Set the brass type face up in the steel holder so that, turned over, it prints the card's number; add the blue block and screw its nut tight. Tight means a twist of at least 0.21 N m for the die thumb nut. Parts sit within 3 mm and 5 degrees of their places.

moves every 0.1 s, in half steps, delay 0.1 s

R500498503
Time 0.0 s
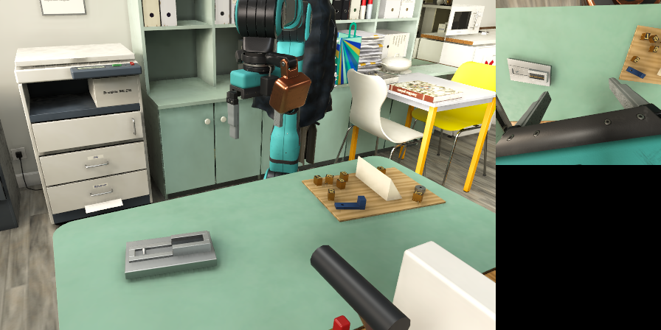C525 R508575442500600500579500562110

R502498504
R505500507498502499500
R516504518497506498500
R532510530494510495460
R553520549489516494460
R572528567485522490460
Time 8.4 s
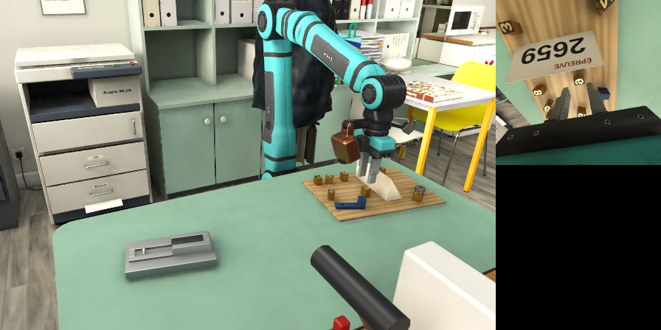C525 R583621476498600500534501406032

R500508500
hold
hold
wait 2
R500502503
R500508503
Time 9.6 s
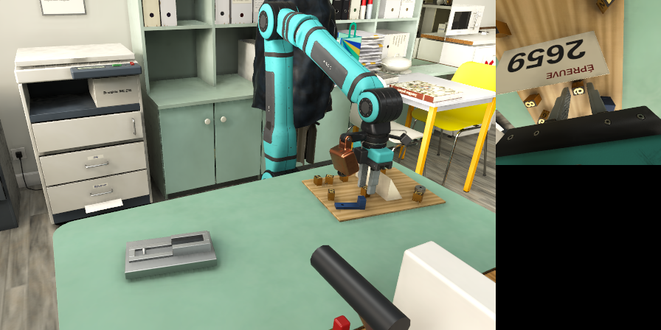C525 R583629476500600500533500406032

hold
hold
R499498502500500500480
hold
hold
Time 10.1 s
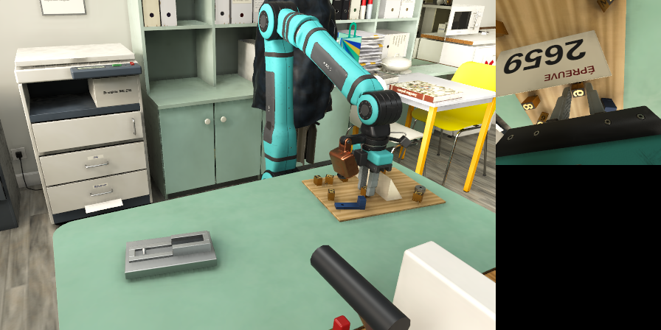C525 R583630476500600500533500406022

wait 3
R496492499
R488484496
R470464484
R449446470
R420434453500502500500
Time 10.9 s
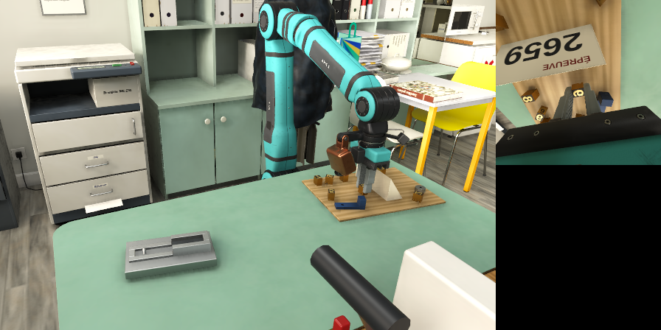C525 R580626474500600500534500406021

R399438441
R382454433500504500500
R375474430
R372488427500504503500
R370496426
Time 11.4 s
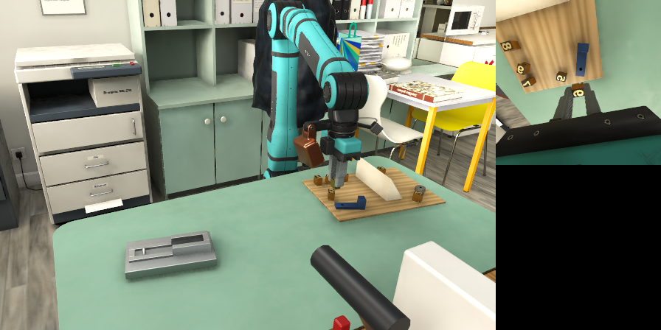C525 R555616460502600500531500405021

R371498424499504504500
R371500424
R373498426
R372498427499502502500
R372498427499504502500
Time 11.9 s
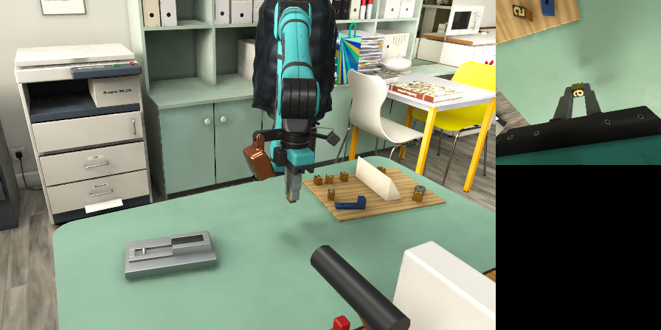C525 R526616442501600501529500404021

R372498427499504502500
R373498426499504502500
R374498427
R378498429500502503500
R382498433500502503500
